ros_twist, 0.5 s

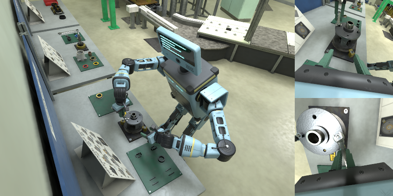R 566 -46 132, -1 1 -100, 97 25 -1, 14. L 483 155 122, 12 -85 -51, -99 -14 0, 64. Base. Camera 900 770 1134, -40 -60 -69, -86 51 5

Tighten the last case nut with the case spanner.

right_twist: {linear: {x: -0.014, y: -0.003, z: 0.000}, angular: {x: 0.00, y: 0.00, z: -0.26}}
right_gripper: {position: 0.000}
left_twist: {linear: {x: 0.000, y: 0.000, z: 0.000}, angular: {x: 0.00, y: 0.00, z: 0.00}}
left_gripper: {position: 0.064}
cmd_vel: {linear: {x: 0.000, y: 0.000}, angular: {z: 0.000}}
